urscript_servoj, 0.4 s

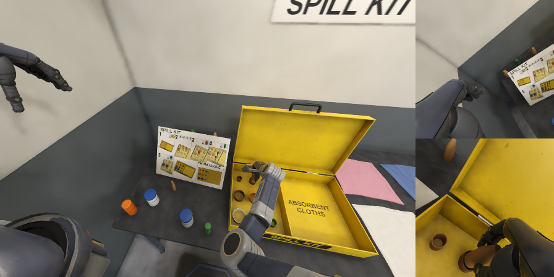R joints -45 39 72 75 -20 -53 -27, 593 -169 75, 3 0 -100, 100 0 3, 23, tips 15 27 124, 24 65 125, 6 64 125, -10 43 56, -22 41 51. L joints 87 103 -36 75 94 -108 -3, 373 487 596, 0 0 -100, -100 0 0, 96, tips 15 12 123, 21 -106 124, 4 -106 125, -13 -107 122, -28 -104 102. Torso joints 706. Base. Head 10 42. Camera 115 17 754, 73 13 -67, 18 -98 0
servoj([-0.7908, 0.6823, 1.2629, 1.3026, -0.3500, -0.9295, -0.4766]) # right
rq_move(194) # right
set_thumb([0.015, 0.027, 0.124]) # right
set_index([0.024, 0.065, 0.125]) # right
set_middle([0.006, 0.064, 0.125]) # right
set_ring([-0.010, 0.043, 0.056]) # right
set_little([-0.022, 0.041, 0.051]) # right
servoj([1.5180, 1.8006, -0.6260, 1.3077, 1.6474, -1.8906, -0.0458]) # left
rq_move(0) # left
set_thumb([0.015, 0.012, 0.123]) # left
set_index([0.021, -0.106, 0.124]) # left
set_middle([0.004, -0.106, 0.125]) # left
set_ring([-0.013, -0.107, 0.122]) # left
set_little([-0.028, -0.104, 0.102]) # left
set_torso([0.706])
set_base([0.000, 0.000, 0.0000])
set_head([0.1762, 0.7347])

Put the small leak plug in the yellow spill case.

servoj([-0.7855, 0.6693, 1.2636, 1.2743, -0.3395, -0.8993, -0.4742]) # right
rq_move(235) # right
set_thumb([0.016, 0.036, 0.122]) # right
set_index([0.023, 0.059, 0.124]) # right
set_middle([0.006, 0.060, 0.124]) # right
set_little([-0.021, 0.041, 0.051]) # right
set_base([0.000, 0.000, 0.0002])
